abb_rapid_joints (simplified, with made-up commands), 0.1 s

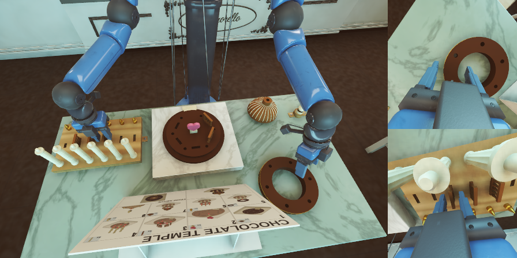R joints 17 17 68 0 -85 -27, 516 -353 34, 0 0 -100, 17 -99 0, 32. L joints 13 22 59 -10 -64 30, 605 371 39, 26 22 -94, 64 -77 0, 66. Torso joints 832. Base. Camera 846 -6 635, -53 -2 -85, -4 100 1
T_ROB_R: MoveAbsJ [17.5,17.5,67.7,0.1,-85.4,-27.2], v10, fine, tool0;
T_ROB_R: g_MoveTo 32.1;
T_ROB_L: MoveAbsJ [12.9,21.9,59.4,-10.0,-63.7,29.9], v10, fine, tool0;
T_ROB_L: g_MoveTo 66.0;
Set_torso [832.2];
Set_base [0.0,0.0,0.0];

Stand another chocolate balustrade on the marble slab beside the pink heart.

T_ROB_R: MoveAbsJ [17.3,17.7,66.3,0.0,-83.9,-27.1], v60, fine, tool0;
T_ROB_L: MoveAbsJ [12.8,21.9,59.4,-10.0,-63.7,30.0], v10, fine, tool0;
Set_base [-0.1,0.0,0.0];
